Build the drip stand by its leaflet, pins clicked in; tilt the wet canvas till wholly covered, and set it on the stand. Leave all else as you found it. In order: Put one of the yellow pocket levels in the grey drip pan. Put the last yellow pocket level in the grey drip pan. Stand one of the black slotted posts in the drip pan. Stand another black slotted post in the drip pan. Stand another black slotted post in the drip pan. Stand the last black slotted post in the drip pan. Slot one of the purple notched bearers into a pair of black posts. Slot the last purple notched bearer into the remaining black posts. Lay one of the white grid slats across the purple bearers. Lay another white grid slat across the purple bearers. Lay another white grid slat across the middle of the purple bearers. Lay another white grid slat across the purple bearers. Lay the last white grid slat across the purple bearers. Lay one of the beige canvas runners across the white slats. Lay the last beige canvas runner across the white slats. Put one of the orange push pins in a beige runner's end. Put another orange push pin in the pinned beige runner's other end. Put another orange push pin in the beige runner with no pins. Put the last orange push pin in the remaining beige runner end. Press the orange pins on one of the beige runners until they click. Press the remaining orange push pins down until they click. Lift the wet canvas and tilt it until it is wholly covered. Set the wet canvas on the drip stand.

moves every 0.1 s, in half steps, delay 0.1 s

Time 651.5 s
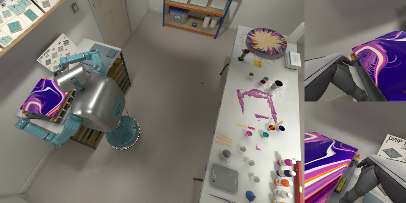C563 R259790474489591459403500526071t515488623i515605624m506543574e355757515 L230790365510591541597500475071t515512623i515395624m506457574e301792314

R539416521 L524416463
R550428515 L536428463
R551446509 L541446468
R546460506 L538460473e503486471
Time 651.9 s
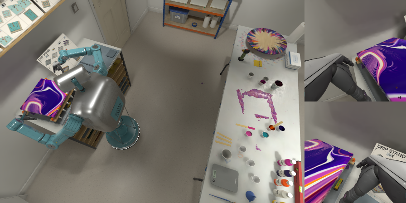C563 R268778477489591459404500526071t515488623i515605624m506543574e363751519 L237777359510591541597500475071t515512623i515395624m506457574e298787309

R535476503 L529474480e504488469
R527484501 L520484486e505490473
R514494499 L511494494e503494483
hold
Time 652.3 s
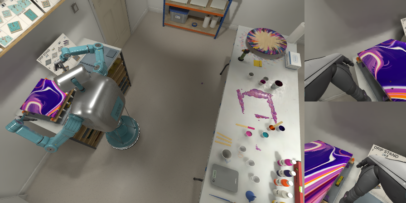C563 R274774478489591459403500526071t515488623i515605624m506543574e368748520 L241773355510591541597500475071t515512623i515395624m506457574e299785304

L500500500
hold
hold
hold
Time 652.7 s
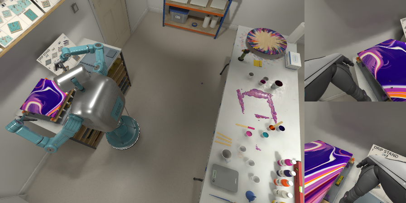C563 R274774478489591459403500526071t515488623i515605624m506543574e368748520 L241773355510591541597500475071t515512623i515395624m506457574e299785303

hold
hold
hold
hold
